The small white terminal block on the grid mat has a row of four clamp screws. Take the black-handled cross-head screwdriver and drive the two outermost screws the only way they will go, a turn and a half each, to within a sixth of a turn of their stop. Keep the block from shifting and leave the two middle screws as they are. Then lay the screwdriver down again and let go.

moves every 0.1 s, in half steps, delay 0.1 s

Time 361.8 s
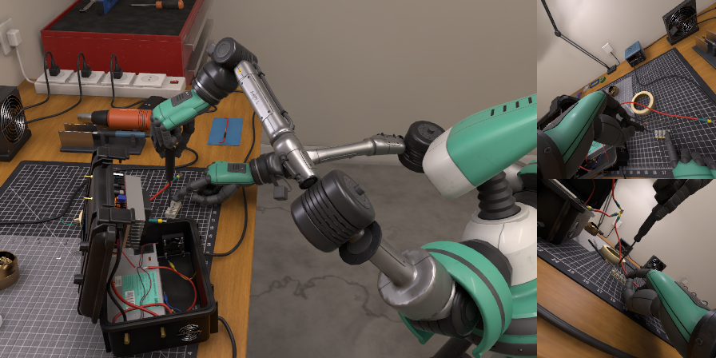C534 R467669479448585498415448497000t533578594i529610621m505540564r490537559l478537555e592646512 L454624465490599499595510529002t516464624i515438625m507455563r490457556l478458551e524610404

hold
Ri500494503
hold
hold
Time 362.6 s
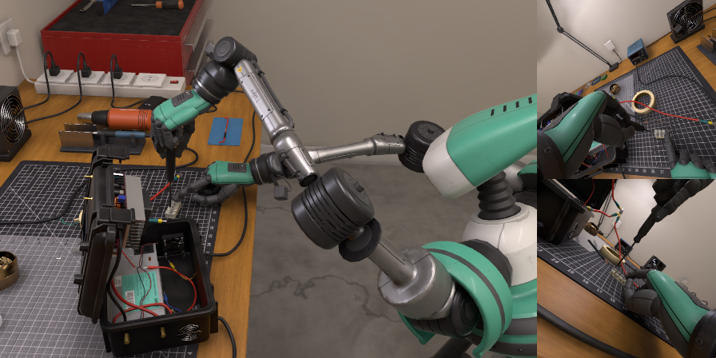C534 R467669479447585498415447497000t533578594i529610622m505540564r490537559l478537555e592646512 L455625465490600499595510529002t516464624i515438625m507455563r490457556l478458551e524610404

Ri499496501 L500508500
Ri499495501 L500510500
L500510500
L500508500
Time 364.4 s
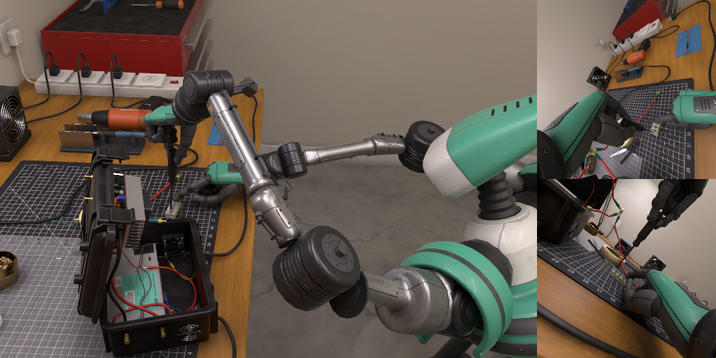C534 R468669479448585498415448497000t533578594i529610622m505540564r490537559l478537555e592646512 L455627465485599501547508412002t516464624i515438625m507455563r490457556l478458551e516624387

Ri499494501 L497504499493584503500
L498506501496546502500
Ri500495501 L498506501
hold
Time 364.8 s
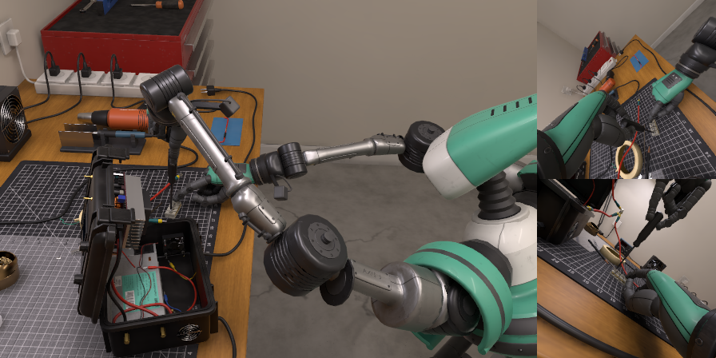C534 R468669479448585498415448497000t533578594i529610621m505540564r490537559l478537555e592646512 L455627465483599504501504400002t516464624i515438625m507455563r490457556l478458551e514624394

Ri500495502
hold
hold
R500492500i499494502 L498494501501486497500t501480492
R500480500 L498482501503472497500
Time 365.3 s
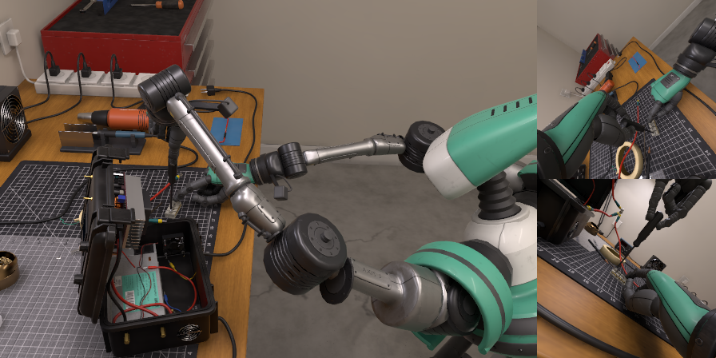C534 R468669479448585498415448497000t533578594i529609621m505540564r490537559l478537555e592646512 L455627465484599504504504400002t516464624i515438625m507455563r490457556l478458551e514624394

R499478498 L492478508504464498500
R504484498i500499500 L487480514504460500500
R511492500i500504499 L489490515504452500500
R519496503499500498500i501505499 L496498510506444498500
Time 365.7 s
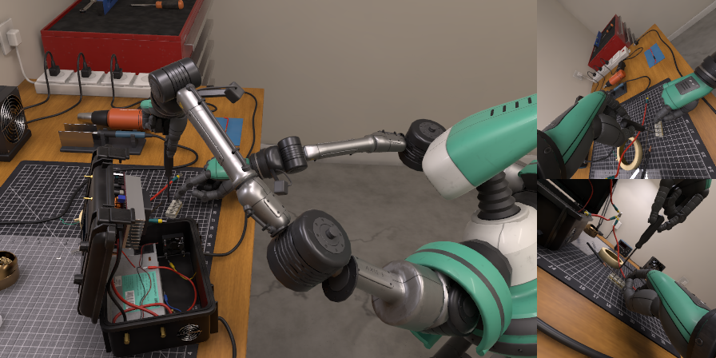C534 R468666479448586498414448497000t533578594i528606622m505540564r490537559l478537555e593645512 L453624467485599502532507406002t516464624i515438625m507455563r490457556l478458551e516621393

R526494495 L500500504506440498500
R528492490 L502498504506438500500
R518494475502496499500 L502498506506438500500
R502498469 L500500504507438497500
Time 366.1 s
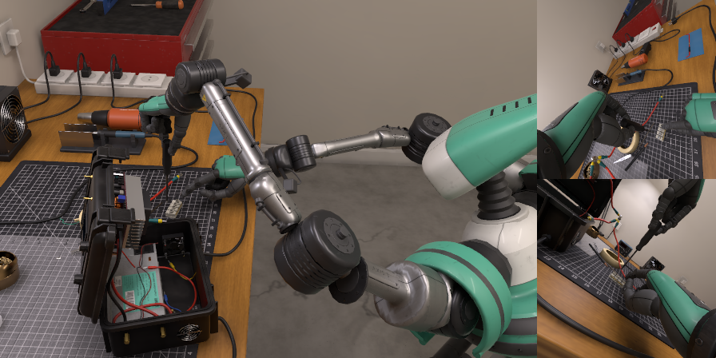C534 R473664477449586498414449496000t533578594i529610622m505540564r490537559l478537555e595643515 L453623468485599500569510428002t516464624i515438625m507455563r490457556l478458551e519618390

R488504466499496498500 L500502504507438497500
R480506474 L500500504506438498500
R478508483500498500500 L502500506506438498500
R477508492 L500498504506438500500
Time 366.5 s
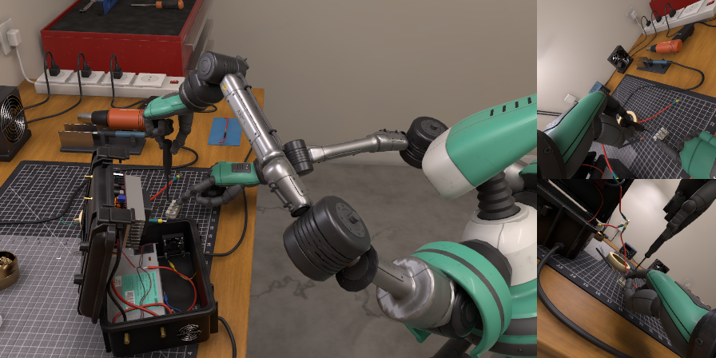C534 R469666471450586497414450494000t533578594i529610622m505540564r490537559l478537555e592644509 L453624469488599499593511465002t515464624i515438625m507455563r490457556l478458551e522613394

R480508498 L500498504506438500500e508484544
R482508499 L500498506506440498500e496498552
R489508500 L507502517506446498500e494504557
R496508500 L515504524504454498500e500500556
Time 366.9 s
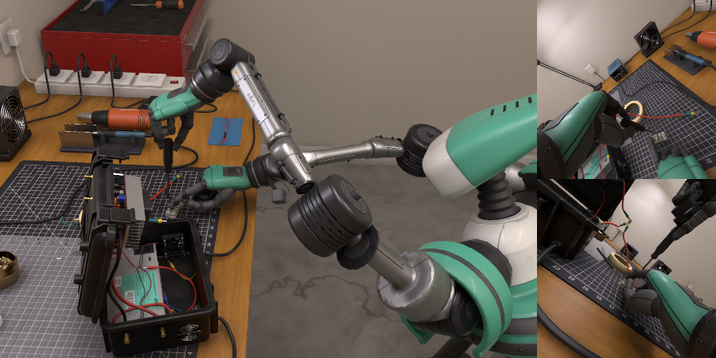C534 R466667471450586497414450494000t533578594i529610622m505540564r490537559l478537555e590646505 L453624471489599500599511506002t515464624i515438625m507455563r490457556l478458551e523611404

R502508499 L516504523502460499500e498504553
R502506499 L515502515504466498500e490516543
R502510499i500501499 L509504505502478499500e488518527
R499510498
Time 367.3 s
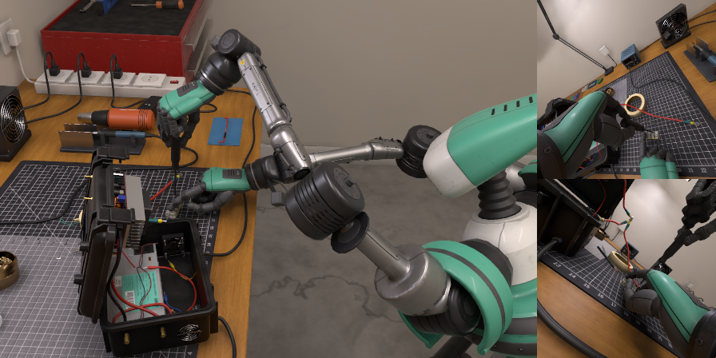C534 R466669471449586497414449494000t533578594i529612621m505540564r490537559l478537555e590646506 L456625474490600499595509529002t515464624i515438625m507455563r490457556l478458551e521614412

R500506500 L500496500500498500500
Ri499496501 L502498499
hold
hold
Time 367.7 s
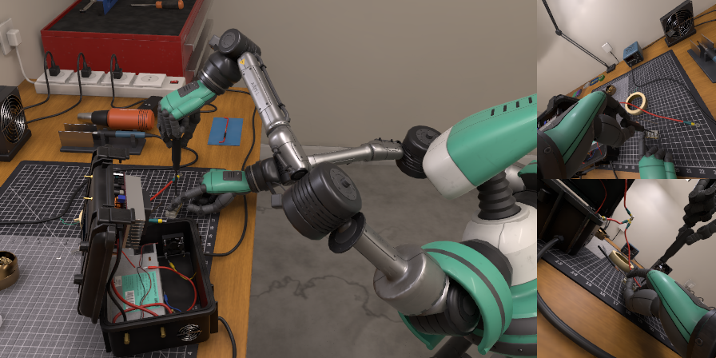C534 R466669471449586497414449494000t533578594i529613620m505540564r490537559l478537555e590647506 L456625474490600499595509530002t515464624i515438625m507455563r490457556l478458551e521614413

hold
R500502500 L502502499
Ri500496502 L502504499
L502506499
Ri500495503 L500508500
